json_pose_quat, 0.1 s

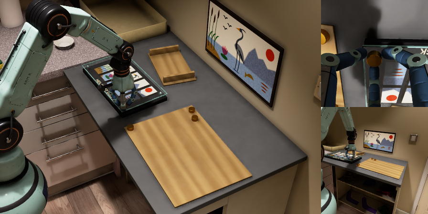R 434 183 51, -1 0 -100, 31 95 0, 28, tips 0 -22 146, 19 11 146, -19 10 146. Base. Camera 72 -1130 1171, 28 71 -64, 93 -37 0
{"arm": {"position": [0.434, 0.183, 0.051], "rotation": [0.002, -0.158, -0.987, 0.001], "gripper": 0.028, "thumb": [0.000, -0.022, 0.146], "index": [0.019, 0.011, 0.146], "middle": [-0.019, 0.010, 0.146]}, "base": [0.000, 0.000, 0.000]}

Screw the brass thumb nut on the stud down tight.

{"arm": {"position": [0.434, 0.183, 0.050], "rotation": [0.002, 0.090, -0.996, 0.002], "gripper": 0.029, "thumb": [0.000, -0.022, 0.147], "index": [0.019, 0.010, 0.146], "middle": [-0.019, 0.011, 0.146]}}
